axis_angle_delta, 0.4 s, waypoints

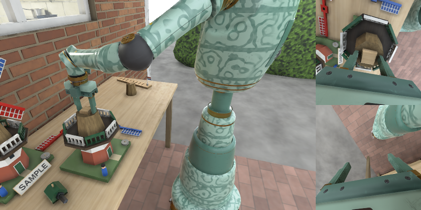R 134 -320 959, -1 0 -100, 0 100 0, 110. L 420 497 1014, 0 -1 -100, -96 -29 0, 58. Base. Camera -165 856 1402, 47 -72 -51, -84 -54 -1

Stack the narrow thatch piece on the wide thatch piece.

right position: 0.0 0.0 0.0
left position: 0.0 -0.9 5.0; rotation: -0.74 -0.38 0.55 2.7; gripper: 6.3
base: 0.0 0.0 0.0
